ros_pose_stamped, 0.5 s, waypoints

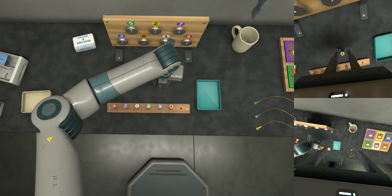R 699 -182 457, 0 0 -100, 0 -100 0, 128. L 631 91 69, 0 0 -100, -9 -100 0, 38. Camera 395 142 928, 20 1 -98, 2 -100 0
right_pose: {position: {x: 0.6994, y: -0.1822, z: 0.4573}, orientation: {x: 1.000, y: 0.001, z: -0.001, w: 0.001}}
right_gripper: {position: 0.1280}
left_pose: {position: {x: 0.6305, y: 0.0914, z: 0.0689}, orientation: {x: -0.999, y: 0.045, z: 0.002, w: 0.001}}
left_gripper: {position: 0.0381}

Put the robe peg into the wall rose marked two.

right_pose: {position: {x: 0.6993, y: -0.1823, z: 0.4572}, orientation: {x: 1.000, y: 0.000, z: -0.001, w: 0.001}}
left_pose: {position: {x: 0.6304, y: 0.0914, z: 0.0347}, orientation: {x: -0.999, y: 0.046, z: 0.001, w: 0.001}}
